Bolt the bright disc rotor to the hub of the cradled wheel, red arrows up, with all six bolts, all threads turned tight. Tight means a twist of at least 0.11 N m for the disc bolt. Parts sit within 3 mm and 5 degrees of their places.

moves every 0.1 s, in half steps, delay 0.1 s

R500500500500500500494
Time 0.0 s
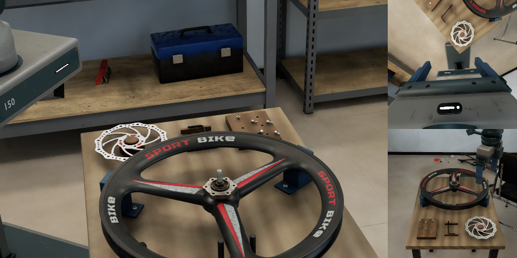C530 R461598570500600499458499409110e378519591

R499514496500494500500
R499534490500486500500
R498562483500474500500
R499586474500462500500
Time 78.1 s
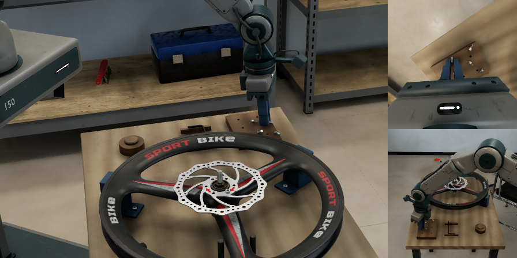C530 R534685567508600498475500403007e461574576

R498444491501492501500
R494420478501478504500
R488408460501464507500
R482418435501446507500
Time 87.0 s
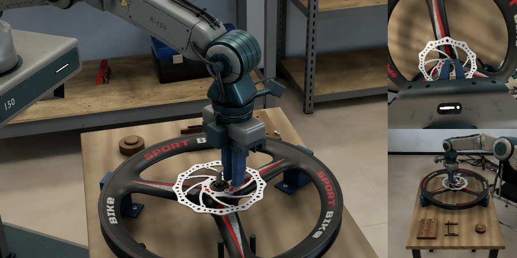C530 R513665481499600499560500420012e443586528

hold
R500502500500508500497
R500500500500546500500
R500500500499588499491
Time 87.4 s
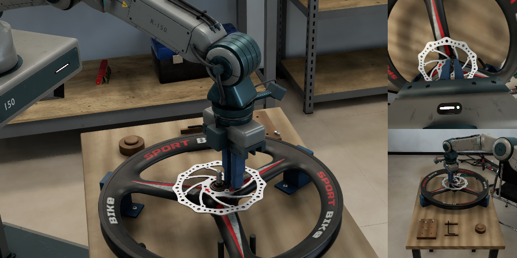C530 R513666481499600499556500417008e443586528

R500500500499610499500
R501498499499614499500
R500498500499614501500
R501498501499600501497
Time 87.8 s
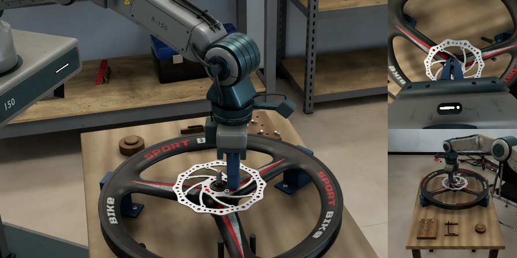C530 R513666480499600499481499402007e444585531

R501498501500524500500
R501498501501440499506
R500498500501394499500
R499500499500386500500
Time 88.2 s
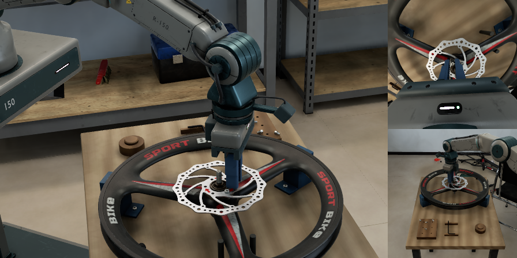C530 R513666481499600499481499402013e445585531

R499500499500386500500
R500502500500402500496
R500502500500478500500
R500500500500560500492
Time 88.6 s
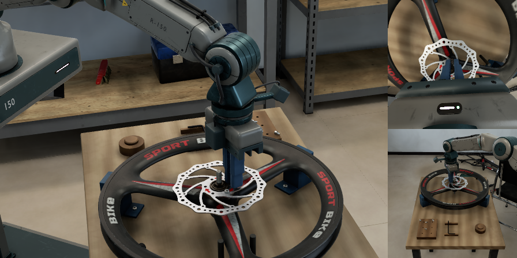C530 R513666481499600499551500414008e443586529

R500500500499604501500
R500500500499614501500
R500500500499614499500
R500500500499598499497
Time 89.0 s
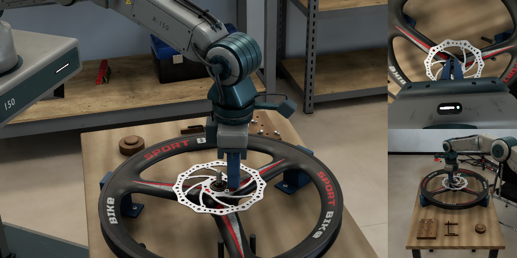C530 R513666480499600499480499402007e445586531

R501500501500522500500
R501500501501440501506
R500500500500396500500
R499500499500386500500
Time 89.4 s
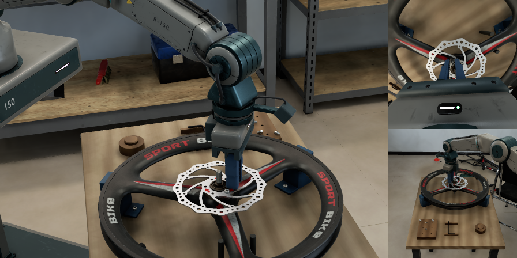C530 R513666481499600499481499402013e445586532

R499498499500386500500
R500500500501400501496
R500500500500478500500
R500500500500562500489
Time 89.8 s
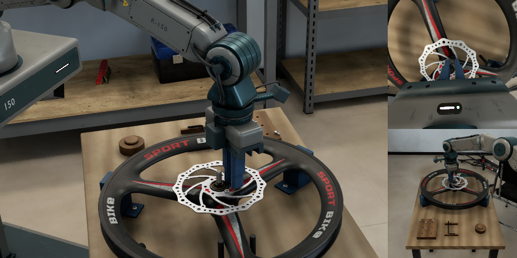C530 R513666481499600499551500414008e443586529

R500500500500604500500
R500500500499612499500
R500500500497614500500
R500500500500600500509
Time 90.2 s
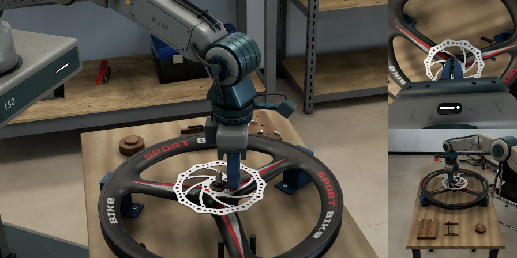C530 R513666480499600499481499402007e445585531

R501500501500522500500
R501500501500438500510
R500500500500396500505
R499500499501388501500
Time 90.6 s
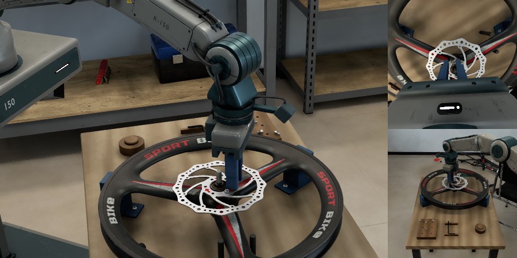C530 R513666481499600499482499402014e445585532

R499498499501386501500
R500500500500400500497
R500500500500478500500
R500500500500562500491
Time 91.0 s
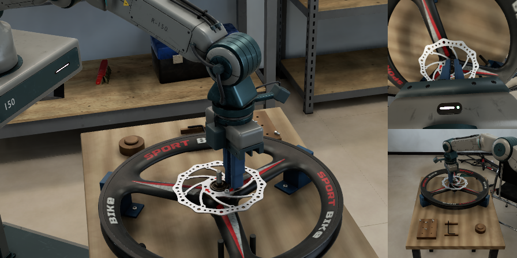C530 R513666480499600499551499414009e443586529

R501500501500604500500
R500500500499614499500
R500500500499614499500
R500500500499598499497
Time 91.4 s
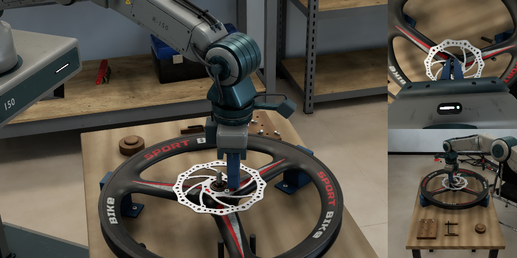C530 R513666480499600499480499402007e445585531

R501500501500522500500
R501500501500440500506
R501500501501396501500
R499498499501386501500
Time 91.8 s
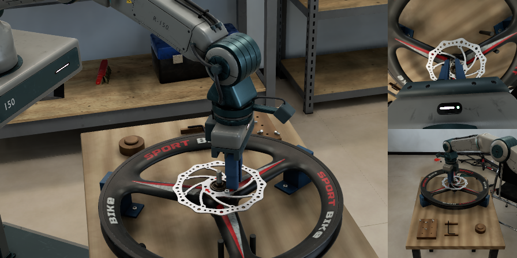C530 R513666481499600499481499402013e445585532

R499500499500386500500
R499500499500394500500
R500498500500432500500
R500500500500474500500
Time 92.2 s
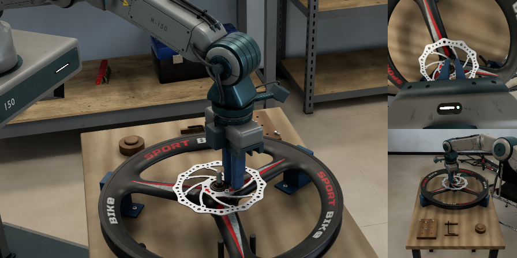C530 R513666480499600499555500417013e443586529

hold
R499500501500500500500
R500500500500508500496
R500500500500546500500
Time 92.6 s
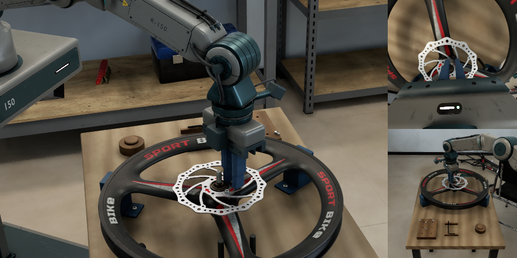C530 R513666481499600499559500419009e443585529

R500500500500586500492e504502504
R500500500500608500500
R500500500499612499500
R500500500497614500500
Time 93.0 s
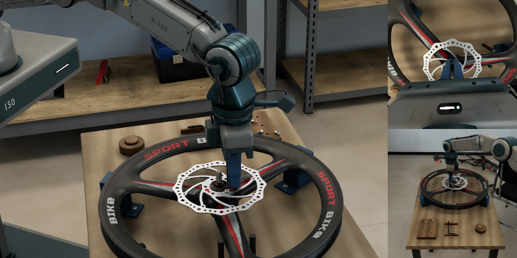C530 R513666480499600499501499400007e444586530

R501500501499598501509
R501500501500522500500
R501500501500438500510
R500498500501396499505
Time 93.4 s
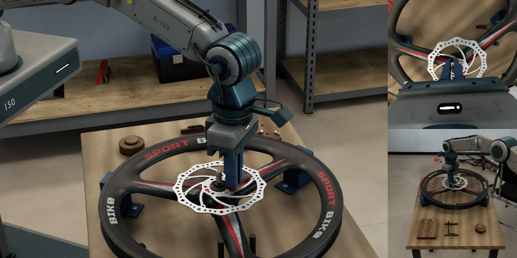C530 R513666480499600499463499407017e446586532

R499500499503386500500
R499500499501386501500
R500500500500402500497
R500498500500478500500
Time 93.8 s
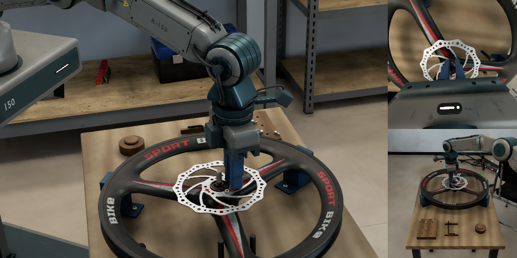C530 R513666480499600499542500409009e444586529

R500498500500562500491
R501500501499604499500
R501500501499614499500
R501500501499614499500
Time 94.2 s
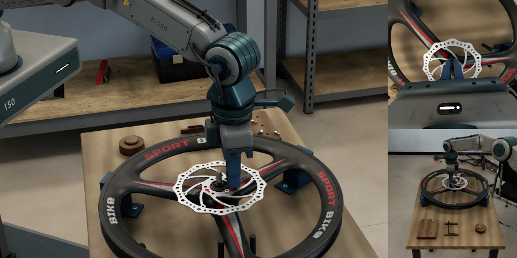C530 R513666480499600499502499400007e444585530

R501500501500598500497
R501500501500522500500
R501500501500440500505
R500500500500396500500
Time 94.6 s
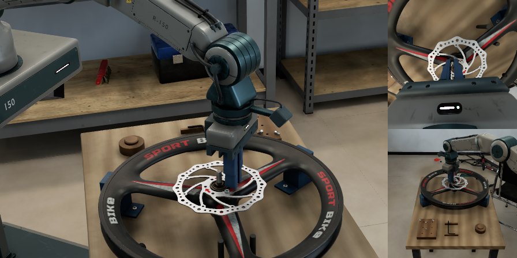C530 R513666481499600499463499407012e445585532

R499500499501386501500
R499500499501386501500
R500500500500400500497
R500498500500478500500
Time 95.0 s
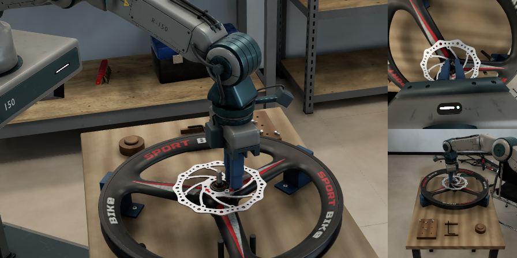C530 R513666481499600499542500409012e444586530

R500498500500562500492
R501500501500604500500
R501500501499612499500
R501500501499614499500
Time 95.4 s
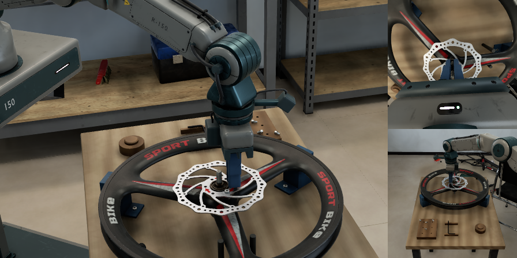C530 R513666480499600499502499400007e444586530

R501500501497600500509
R500500500500522500500
R500500500501438501510
R500500500503394500505
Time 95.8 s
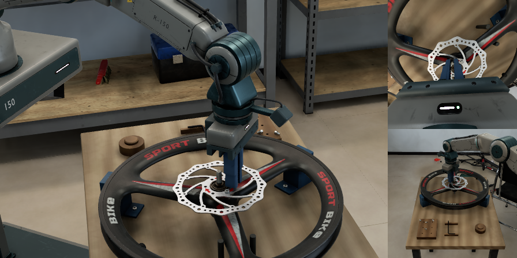C530 R513666480499600499463499407017e446585532

R500500500500386500500
R499500499500386500500
R500500500500402500497
R500500500500478500500
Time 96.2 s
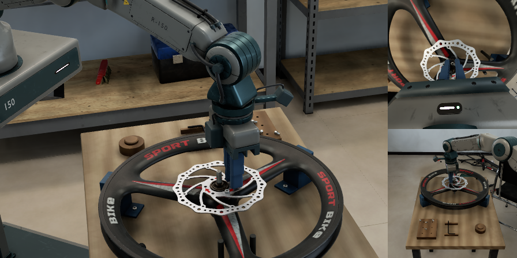C530 R513666481499600499542499409009e444585530

R500498500500562500491
R500498500500606500500
R500498500499614499500
R500498500499612499500
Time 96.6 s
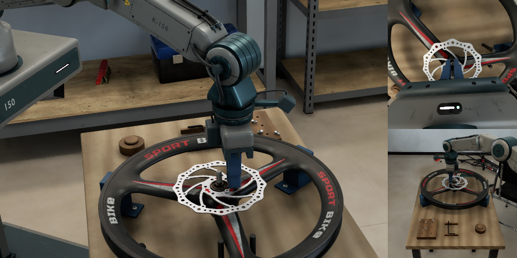C530 R513666480499600499501499400007e444586530

R501498501500598500497
R501498501500522500500
R501498501500438500505
R500498500500394500500
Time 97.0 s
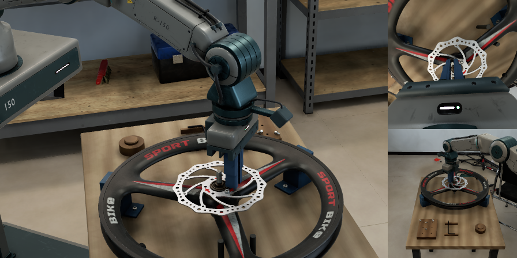C530 R513666480499600499463499407012e446585532

R499502499501386501500
R499502499501386501500
R500500500500402500497
R499498501500478500500
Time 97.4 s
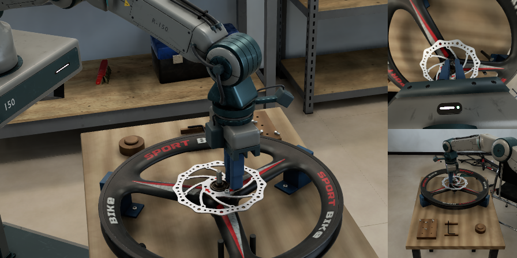C530 R513666480499600499542500409012e444586530

R499498499500562500492
R500500500500606500500
R500500500499614499500
R501500501497614500500
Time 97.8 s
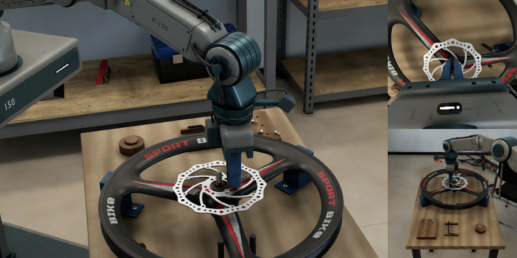C530 R513666480499600499501499400007e444586530

R501500501497598500509
R501500501500522500500
R501500501501438499510
R500500500503394500505e485504481
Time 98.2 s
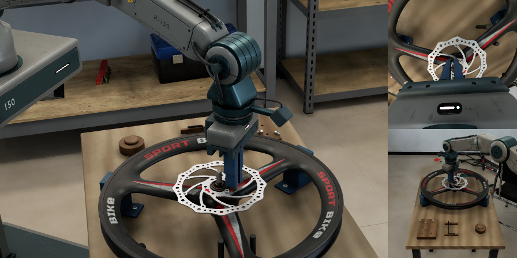C530 R513666480499600499463499407017e446585533

R499500499501386501500
R499500499500386500500
R501500501500394500500
R500498500500432500500
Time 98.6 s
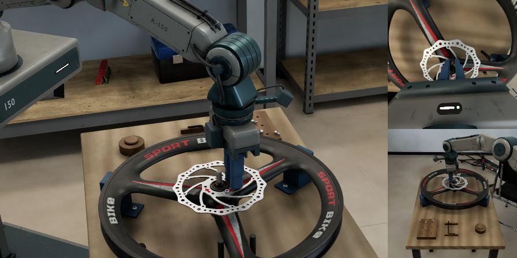C530 R513666480499600499542499409012e443586529

hold
hold
R499500501500500500500
hold
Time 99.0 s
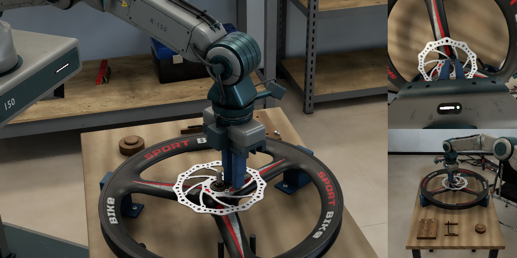C530 R513666480499600499560499420012e443586528

hold
R500500500500546500497
R500500500500594500500
R500500500500614500492
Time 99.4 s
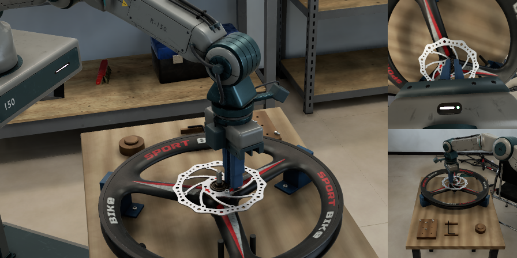C530 R513666480499600499541499409008e443586529

R500498500499612499500
R500498500499612499500
R500498500500598500497
R500498500500522500500
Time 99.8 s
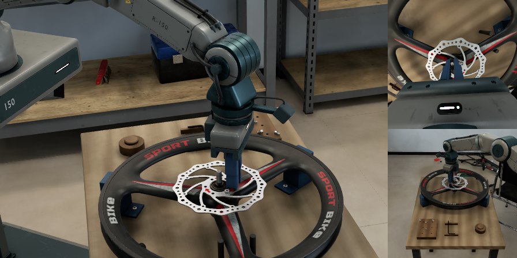C530 R513666480499600499462499408006e445585531

R501498501500440500506
R500498500500396500500
R500502500501386501500
R499502499501386501500
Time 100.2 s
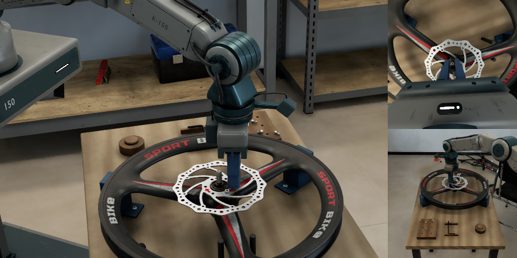C530 R513665480499600499502499400012e444585531

R500500500500402500497
R499500501500478500500
R499500501500562500491
R501500501500604500500
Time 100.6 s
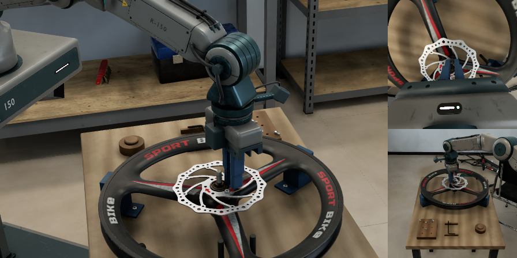C530 R513666480499600499540500408007e443586529

R501500501499612499500
R501500501497614500500
R501500501499600501497
R500500500500522500500
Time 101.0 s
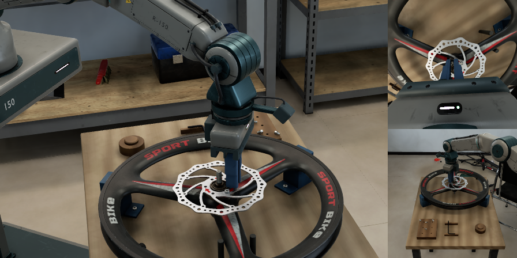C530 R513666480499600499461498408007e445585532

R500500500501438499506
R500500500501394499500
R500500500500386500500
R500500500500386500500
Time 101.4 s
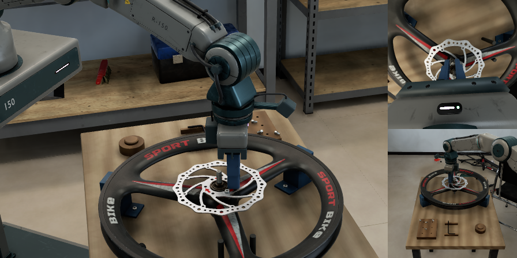C530 R513666481499600499502499400013e445585531

R500500500501402501496
R499500499500478500500
R500500500500562500492
R500498500497606500500
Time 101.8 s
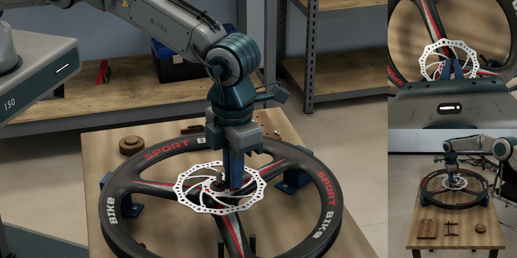C530 R513666480499600499540500409007e443586529

R500498500499614501500
R500498500500614500500
R500498500499598499509
R501498501499522499500
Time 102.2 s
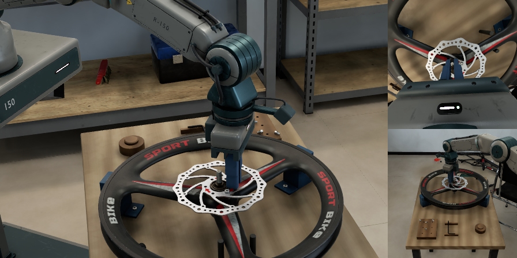C530 R513666480499600499461499408007e445586532

R501498501500438500510
R500498500501394501505
R499500499501386501500
R499500499501386501500
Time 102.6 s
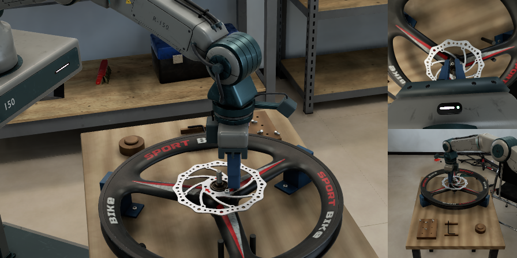C530 R513666480499600499502499400012e445585531

R499500501500402500497
R499500501500478500500
R500500500500562500491
R501500501500604500500
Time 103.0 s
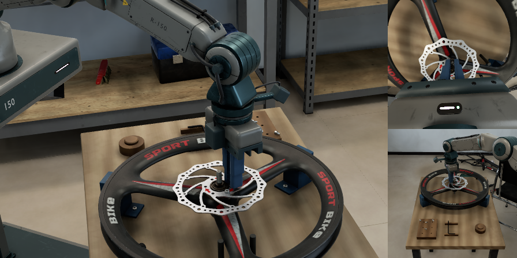C530 R513666480499600499540499408007e443585529

R501500501499614499500
R501500501499614499500
R501500501499598499497
R501500501500522500500
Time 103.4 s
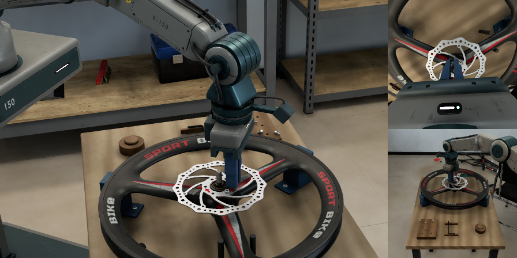C530 R513666480499600499462499408007e445585532

R500500500500440500505
R500500500501394501500
R500500500501386501500
R500502500501386501500
